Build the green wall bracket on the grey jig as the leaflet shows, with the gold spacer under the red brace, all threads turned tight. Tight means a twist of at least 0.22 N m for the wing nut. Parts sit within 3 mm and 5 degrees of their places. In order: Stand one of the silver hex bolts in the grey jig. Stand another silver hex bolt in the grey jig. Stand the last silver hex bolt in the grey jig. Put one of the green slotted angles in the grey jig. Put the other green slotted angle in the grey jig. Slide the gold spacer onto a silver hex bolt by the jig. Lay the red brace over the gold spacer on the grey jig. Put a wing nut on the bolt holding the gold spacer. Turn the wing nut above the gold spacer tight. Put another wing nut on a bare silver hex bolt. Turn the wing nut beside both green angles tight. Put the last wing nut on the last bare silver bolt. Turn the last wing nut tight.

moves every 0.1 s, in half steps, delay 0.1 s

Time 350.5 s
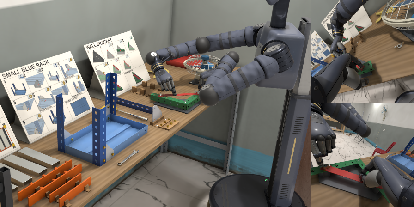C524 R531696740545588483517473405000t514549620i517554626m507545563r490542556l478542551e569651808 L573693746497600502595504470024t515478624i517421627m506456574r490459566l479460559e566669666

L447506476496476499500i496510498
L439506495494474500500i493507498
Rt507522488 L451506514494472500500e487490546
R500520494 L477502530496472502500i493489502e474468567
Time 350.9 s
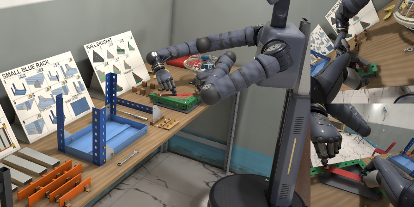C524 R532696740545588483517473405000t512550619i517554626m507545563r490542556l478542551e569650808 L565693747497600501599503483015t515478624i518440623m506456574r490459566l479460559e565667669

L519500542500478500500i496487503e458424580
L541502538500480500500i496483504e453392580
R502522504r500501500 L546504505500480500500i498490501e465396560
L539502470500480500500i500498500e478416532
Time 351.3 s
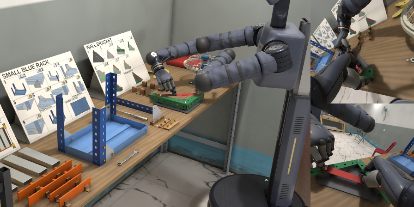C524 R532696739545588483517473405000t512550619i517554626m507545563r490543556l478542551e568651808 L570694753496600500600504500021t515478624i514428626m507456574r490459566l479460559e557649684

R502520501 L510500451498480499500i501502500e484432497
L480500452498480499500e485434474
L456502468498480499500e489434475
L441504489498478499500i498493501e494438492
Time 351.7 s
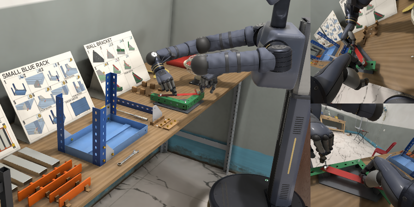C524 R532696739545588483517473405000t511551619i517554626m507545563r490543556l478542551e569651808 L572693746496600500599504513016t515478624i517438624m506456574r490459566l479460559e554634683

R498520499 L446504511498476499500i496485502e497448519
L459504533498476499500i496474505e501462543
L475508539500478497500i495467507e504484548
L491506529500480497500i497477503
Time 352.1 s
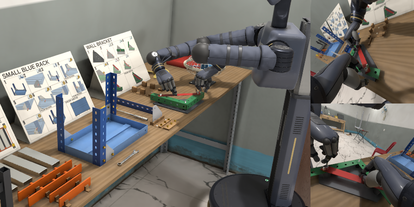C524 R532696739545588483517473405000t510551619i517553626m507545563r490543556l478542551e569651808 L565693748496600499596504527014t515478624i516441623m506456574r490459566l479460559e554627688

L502498507502482501500i501500500
L498492487502482501500i501508500
L491484482496480507500
L492476485491480516500e507480529
